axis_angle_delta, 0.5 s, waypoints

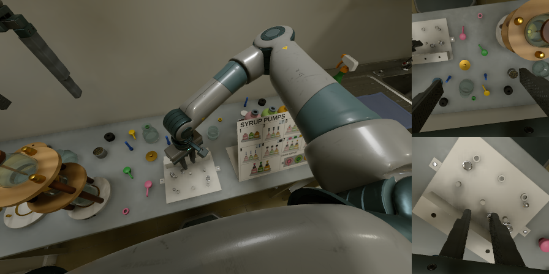R 394 -15 913, 0 -1 -100, -46 89 -1, 32. L 455 260 1280, 0 0 -100, 0 100 0, 128. Base. Head -15 55. Camera 125 -17 1484, 55 -15 -82, -26 -97 0

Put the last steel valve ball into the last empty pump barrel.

right position: -5.8 8.8 -4.0; rotation: 0.07 -0.03 1.00 4.1
left position: 0.0 0.0 0.0
base: 0.0 0.0 0.0
head: -0.1 0.0
